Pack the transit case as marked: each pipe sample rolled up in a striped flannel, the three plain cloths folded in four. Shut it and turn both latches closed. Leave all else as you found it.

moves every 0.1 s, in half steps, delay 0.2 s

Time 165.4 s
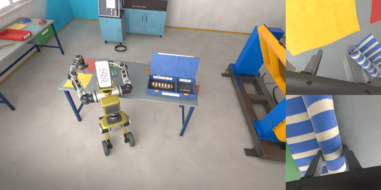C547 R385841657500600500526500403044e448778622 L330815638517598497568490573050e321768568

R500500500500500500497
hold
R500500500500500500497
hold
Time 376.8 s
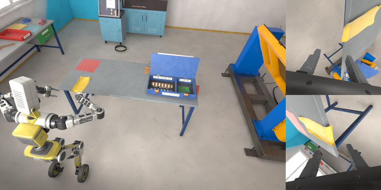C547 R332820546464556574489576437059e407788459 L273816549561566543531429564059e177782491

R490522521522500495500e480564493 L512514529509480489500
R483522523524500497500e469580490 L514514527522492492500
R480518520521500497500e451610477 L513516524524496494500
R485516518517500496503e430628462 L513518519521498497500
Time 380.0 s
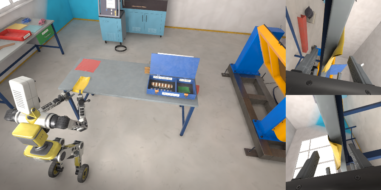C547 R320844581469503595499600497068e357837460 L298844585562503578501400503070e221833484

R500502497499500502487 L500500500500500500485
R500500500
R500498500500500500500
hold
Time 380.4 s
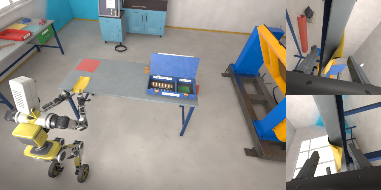C547 R320844581469503595499600496055e357837460 L297844585562503578501400503055e221833484

R500500500
R500500500500500500488 L501500498500500500488
hold
L500498500
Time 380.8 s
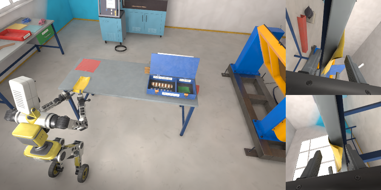C547 R320843581469503595499600497044e357837460 L298844585562503578501400503043e222833484

R500500500500500500489 L499498502500500500489
hold
R500498500 L500500500
R500498500500500500490 L500498500500500500490
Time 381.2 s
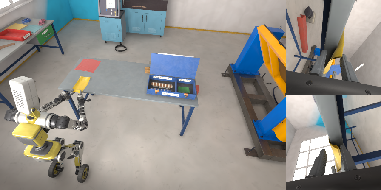C547 R320843581469503595499600497032e357837460 L298843585562503578501400503032e221833484

hold
hold
R500498500500500500491 L500500500500500500491
hold
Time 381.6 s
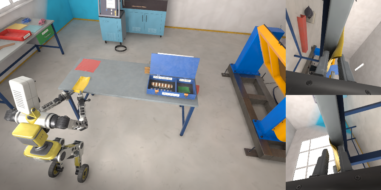C547 R320843581469503595499600497022e357837460 L298843585562503578501400503022e221833484

L500498500
R500500500500500500494 L500498500500500500494
R500498500
L500500500500500500504
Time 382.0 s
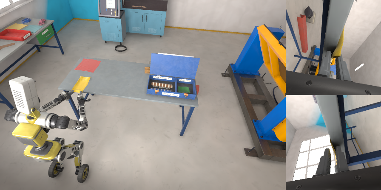C547 R320843581469503595499600497005e357837460 L298843585562503578501400503004e221833484

hold
R500500500500500500495 L500500500500500500495
L500498500
R500498500
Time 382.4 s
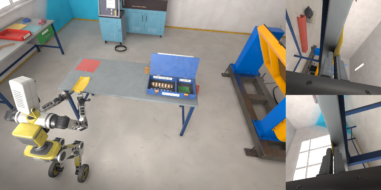C547 R320842581469503595499600496002e357837460 L298843585562503578501400503005e221833484

hold
hold
hold
hold
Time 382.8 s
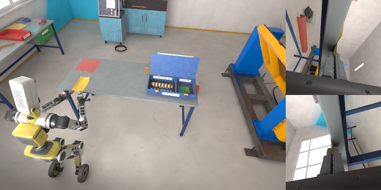C547 R320842581469503595499600496002e357837460 L298843585562503578501400503002e221833484

hold
R500472500497500500500 L500472500497498500500
R500446503 L500444500
R500436506494500500500 L502434504494500500500
R502438510492500501500 L502438510492500501500
R503438515492500501500 L503438515492500501500
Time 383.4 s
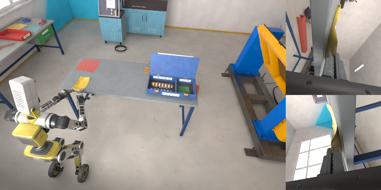C547 R320833582469506595499600494002e355837460 L298833586561506579501400506002e220833485

R503438518492500501500 L503436518490500502500
R503438518490500502500 L503436518490500502500
R501438514490502502500 L502438513490500502500e497470534
R501438511489502501500e493478533 L502438510489500501500e497468534
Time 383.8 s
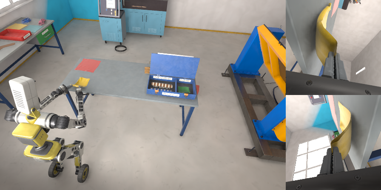C547 R321819585469512594498599487002e352834466 L298819589561512578502401513002e221828491

R502436510487502502500 L502438510487500502500e503468534
R504438508487502502500 L501438508487500502500e506466534
R500438506487500502500 L502438507487498502500e507464532
R499438504486500501500 L500436506487498502500
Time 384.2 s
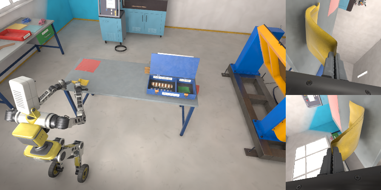C547 R321805588470520593496597478002e350828474 L299806591561520577504403522002e221821498

R500438503486502501500 L500436503487498502500
R500438500489502501500 L500438500489498504500
R500436497489502501500 L500438497489498504500
R499436492489502501500e518454534 L499438492489498504500
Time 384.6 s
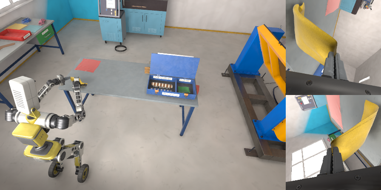C547 R321791588471528591495595469002e349820482 L299792592559528576505405531002e223812505

R498438487489504501500e538446532 L498438487489498504500
R499440486489504501500e542440531 L499438486489496504500
R497438485489502501500e539436528 L497438485489496504500
R497440482487502500500e536432525 L496438483489496504500
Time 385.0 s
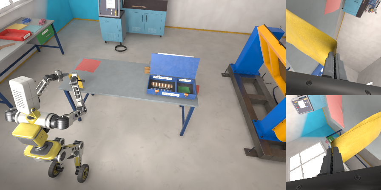C547 R321777586473536589493592461002e355809489 L298778589556536574507408539002e226803510

R496440481487502500500e530430523 L497438482487498502500
R497440482492502501500e516440519 L497440479490498502500
R497442479494502500500 L496440481495498503500
R497442476494502500500 L495440478496498502500
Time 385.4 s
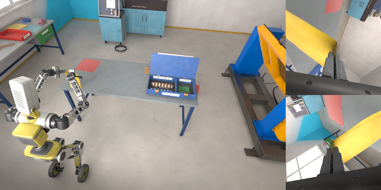C547 R320764582474543587492588454002e361794494 L298764585554543572508412547002e229793515

R495440475494502500500 L495442475496498502500
R495442472493502499500 L496442471496498502500
R495442469494502498500e508444506 L495442469496498502500
R495444469496502499500e509442505 L493442468495498503500
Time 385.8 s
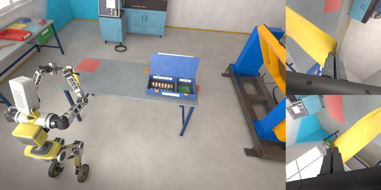C547 R319751576476547585491586450002e360784497 L297751580552546572509414549002e231783517

R495448469496502499500e506448502 L495448469495498503500
R496470481497502500500e508466499 L496470481
R500490494e507490498 L500490494
R502500501
